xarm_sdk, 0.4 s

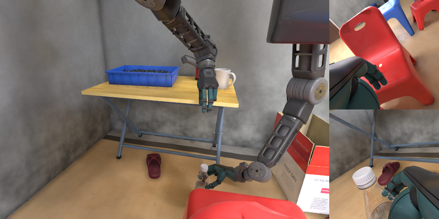R 249 -71 168, 51 63 -58, 79 -62 2, 53, tips 14 19 124, 21 87 125, 4 88 125, -12 83 122. L 286 -78 504, 0 0 -100, 63 -77 0, 70, tips 15 -4 124, 24 -89 125, 6 -89 125, -10 -40 66. Base. Camera -10 561 740, 56 -75 -34, -80 -60 0
right.set_servo_cartesian([249.1, -70.7, 167.6, 178.2, -54.3, 53.2])
right.set_gripper_position(469)
right.move_thumb(14.4, 19.5, 124.1)
right.move_index(20.9, 86.8, 125.4)
right.move_middle(4.4, 88.2, 125.3)
right.move_ring(-12.5, 82.8, 121.6)
left.set_servo_cartesian([285.6, -77.8, 504.2, 179.8, 0.2, 39.3])
left.set_gripper_position(622)
left.move_thumb(15.1, -3.9, 124.0)
left.move_index(23.8, -89.1, 125.2)
left.move_middle(6.4, -89.3, 125.1)
left.move_ring(-9.9, -40.1, 65.8)
base.move(0.0, 0.0, 0.0)

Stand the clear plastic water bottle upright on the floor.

right.set_servo_cartesian([247.0, -68.1, 133.9, 178.1, -54.2, 55.2])
right.set_gripper_position(337)
right.move_thumb(17.3, 52.4, 113.3)
right.move_index(19.4, 67.7, 123.6)
right.move_middle(5.4, 75.8, 124.0)
right.move_ring(-12.9, 78.1, 120.9)
left.set_servo_cartesian([285.5, -76.9, 504.0, 179.9, 0.3, 39.4])
left.set_gripper_position(621)
left.move_thumb(15.2, -3.9, 124.0)
left.move_index(23.8, -89.3, 125.2)
left.move_middle(6.5, -89.5, 125.1)
left.move_ring(-10.0, -40.1, 65.9)
